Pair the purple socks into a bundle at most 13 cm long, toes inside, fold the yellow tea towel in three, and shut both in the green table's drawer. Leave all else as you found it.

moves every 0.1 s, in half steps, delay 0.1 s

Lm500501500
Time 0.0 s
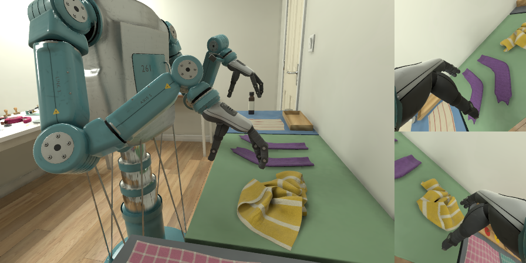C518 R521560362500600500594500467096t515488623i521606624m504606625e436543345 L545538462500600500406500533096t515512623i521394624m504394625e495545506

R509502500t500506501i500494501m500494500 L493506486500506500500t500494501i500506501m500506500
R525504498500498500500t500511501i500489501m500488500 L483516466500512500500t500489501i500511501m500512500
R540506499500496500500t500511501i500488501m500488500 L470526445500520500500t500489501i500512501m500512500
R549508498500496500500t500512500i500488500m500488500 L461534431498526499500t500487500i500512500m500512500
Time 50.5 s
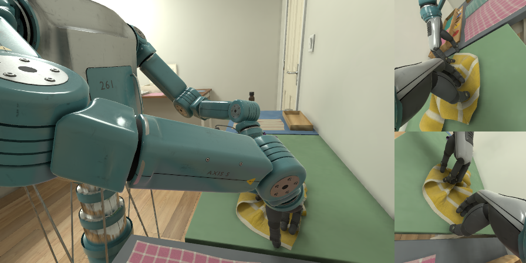C518 R540589335500600499567500574031t515524625i521570625m504571625e463514292 L536589372501600500474500597022t515472624i521435625m504435625e490542454

R499510502t500505500i500495500m500495500 L498508508t500496500i500504500m500505500
R499510502t500506499i500495500m500496500 L498510508t500496500i500504500m500505500
R501510503502498501500i500495500m500496500 L498510508499500502500t500496500i500504500m500505500
R503508503t500506499i500495500m500496500 L500510509t500496500i500504500m500505500
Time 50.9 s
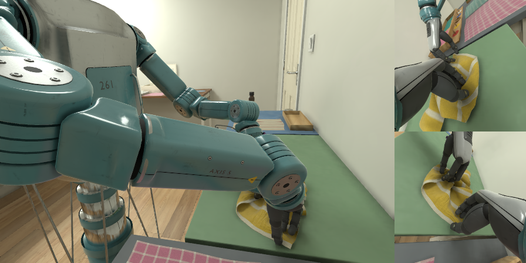C518 R540589336500600500567500574021t515528625i521564625m504565625e464514293 L535589373501600499474501597013t515468624i521439625m504441625e490542454

R501508503500500500500t500504500i500495500m500496500 L499510511t500495500i500504500m500505500
R501508503i500495500m500496500 L499510511i500504500m500505500
R501510503t500503500i500495500m500496500 L498512510500500500500t500495500i500505500m500505500
R503510503t500505500i500495500m500496501 L498512508t500495500i500505500m500505500
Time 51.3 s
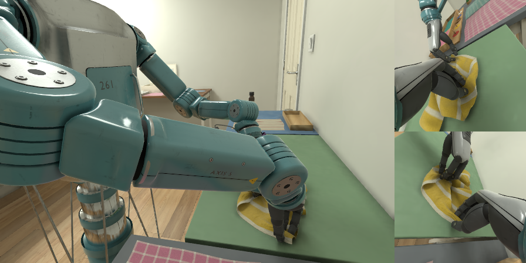C518 R541589336501600500567499574012t515532625i521559626m504560625e464515294 L535589374500600498474502597004t515464624i521444625m504446625e489542456

R503510503i500494500m500496501 L499510506t500495500i500505500m500505500
R503508503t500507500i500494500m500495501 Lt500494500i500506500m500501500
Rt500508499i500494499m500495500 Lt500497499i500507499m500500499
Rt500507500i500494499m500495500 Lt500495499m500502499
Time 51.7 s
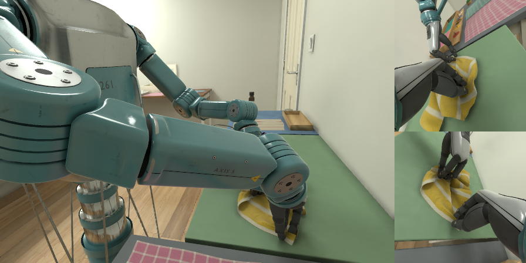C518 R542589337501600500567499574003t515535625i521552626m504554626e465515295 L535589374501600497474503597000t515462626i521447626m504448626e489543457

R498508499t500508499i500495499m500494500 Lt500491497m500505498
Rt500508499m500495500 L500510504t501486496i499507497m501507498
Rt500510499 Lt501482494i499509496m501507497
Rt500508498m500498499 Lm501507497
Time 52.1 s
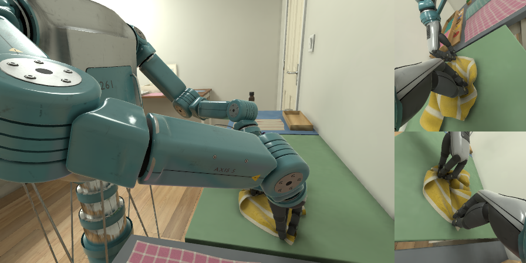C518 R542589337501600500567500574000t515536626i522550625m504549626e465515295 L535589374501600497474503597000t515463626i522449626m504448626e489543457

Rt501514496i499493498m500497498
Rt502518494i498490496m500495497 Lt501481494
Rt502519493i498490496m500494497
Lm500505498
R498498499 L501498503
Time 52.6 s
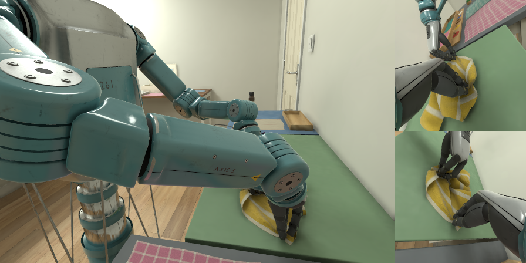C518 R542589337500600500567500574000t514538626i520549625m503548625e465515295 L535589374501600498474502597000t515463626i522452625m504451625e489543457

R498476499 L501478503
R501446498501500498500i500490496 L503448503t501480494i498507497
R502420501 L501422503
R504410502502504496500 L506410505497496497500
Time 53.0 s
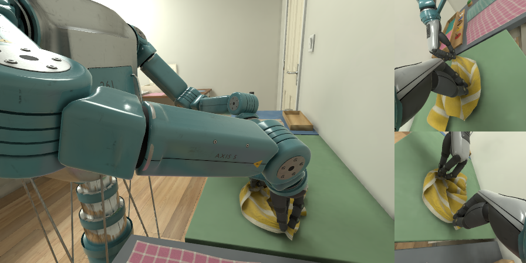C518 R542582337501600500567499574000t514538626i521549625m503547625e464512292 L535582375500600498474502597000t515463626i521451625m504452625e490542458

R508408506505508494500t502518494e495452473 L515406511495492496500m501505498
R511410509507510490500 L524408520492488494500
R516412512507514485500 L532414526488486492500
R521418516508518482500 L539418531485482489500
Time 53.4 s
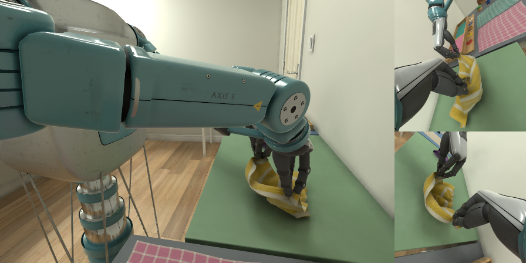C518 R544563339507600503571493570000t515538626i522548625m503547625e463503287 L539563377505600494468507595000t514463626i521451625m505452626e494538461

R527422519509522480500 L544422533483478485500
R528424520510524478500 L547426537481476485500
R528426520510524478500 L549428538480476486500
R528426521513524477500 L549428538480476486500
